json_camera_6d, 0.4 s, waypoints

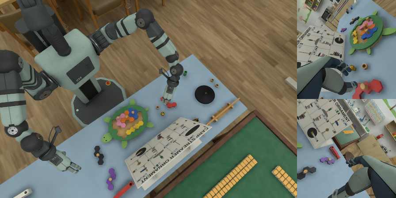R -341 274 793, 0 37 93, 73 64 -25, 81, tips 13 -11 103, 20 89 104, 5 90 105, -8 33 56. L 102 -3 1062, 0 38 93, 33 -87 35, 26, tips 13 -20 105, 20 -59 105, 5 -59 105, -8 -34 55. Base. Camera 1797, 0 -37 -93
{"right": {"position": [-0.341, 0.274, 0.793], "rotation": [0.684, -0.678, 0.269, 0.729, 0.638, -0.249], "gripper": 0.081, "thumb": [0.013, -0.011, 0.103], "index": [0.020, 0.089, 0.104], "middle": [0.005, 0.090, 0.105], "ring": [-0.008, 0.033, 0.056]}, "left": {"position": [0.102, -0.003, 1.062], "rotation": [-0.943, -0.307, 0.130, 0.333, -0.874, 0.355], "gripper": 0.026, "thumb": [0.013, -0.020, 0.105], "index": [0.020, -0.059, 0.105], "middle": [0.005, -0.059, 0.105], "ring": [-0.008, -0.034, 0.055]}, "base": [0.000, 0.000, 0.000]}

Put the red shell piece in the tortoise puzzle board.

{"right": {"position": [-0.342, 0.274, 0.793], "rotation": [0.684, -0.678, 0.268, 0.729, 0.638, -0.248], "gripper": 0.081, "thumb": [0.013, -0.010, 0.103], "index": [0.019, 0.089, 0.104], "middle": [0.005, 0.090, 0.105], "ring": [-0.008, 0.033, 0.055]}, "left": {"position": [0.113, 0.000, 1.091], "rotation": [-0.938, -0.319, 0.136, 0.346, -0.872, 0.346], "gripper": 0.026, "thumb": [0.013, -0.020, 0.105], "index": [0.020, -0.058, 0.105], "middle": [0.005, -0.059, 0.105], "ring": [-0.008, -0.034, 0.055]}, "base": [0.000, 0.000, 0.000]}
